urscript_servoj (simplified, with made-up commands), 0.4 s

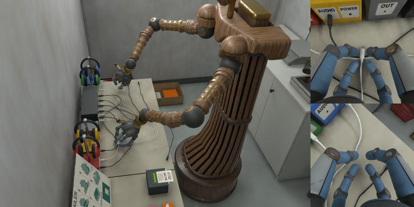R joints 49 83 -115 104 47 -79 -110, 728 -345 58, 34 -37 -87, -93 -3 -35, 31, tips 0 -25 179, 25 0 179, 0 25 179, -25 0 179. L joints 52 84 -124 108 25 -46 -139, 762 262 37, 63 -6 -77, 48 -75 45, 34, tips 0 27 179, 26 0 179, 0 -27 179, -27 0 179. Torso joints 414. Base. Camera 723 1539 1381, -12 -76 -63, -99 15 1
right: servoj([0.8530, 1.4439, -1.9991, 1.8168, 0.8153, -1.3811, -1.9143])
right: rq_move(215)
right: set_thumb([0.000, -0.025, 0.179])
right: set_index([0.025, 0.000, 0.179])
right: set_middle([0.000, 0.025, 0.179])
right: set_ring([-0.025, 0.000, 0.179])
left: servoj([0.9118, 1.4741, -2.1625, 1.8795, 0.4382, -0.8107, -2.4175])
left: rq_move(211)
left: set_thumb([0.000, 0.027, 0.179])
left: set_index([0.026, 0.000, 0.179])
left: set_middle([0.000, -0.027, 0.179])
left: set_ring([-0.027, 0.000, 0.179])
set_torso([0.414])
set_base([0.000, 0.000, 0.0000])

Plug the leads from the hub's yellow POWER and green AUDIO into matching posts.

right: servoj([0.8549, 1.4090, -1.9569, 1.7918, 0.8711, -1.5355, -1.7176])
right: rq_move(216)
left: servoj([0.9630, 1.4120, -2.1614, 1.9098, 0.2753, -0.8390, -2.3715])
left: set_thumb([0.000, 0.026, 0.178])
left: set_index([0.026, 0.000, 0.178])
left: set_middle([0.000, -0.027, 0.178])
left: set_ring([-0.026, 0.000, 0.179])
set_base([0.000, 0.000, -0.0003])
